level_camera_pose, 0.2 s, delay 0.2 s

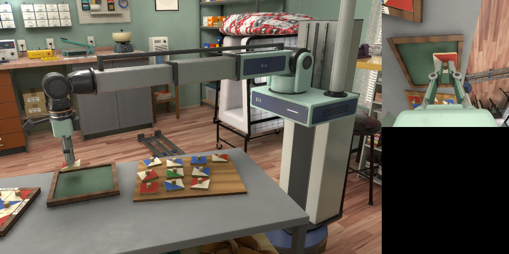R -385 399 837, 0 100 0, -28 0 96, 12. Base. Camera 475, -1 34 94, 100 3 0
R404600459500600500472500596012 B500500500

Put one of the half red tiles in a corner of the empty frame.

R399602460500600500471500596000
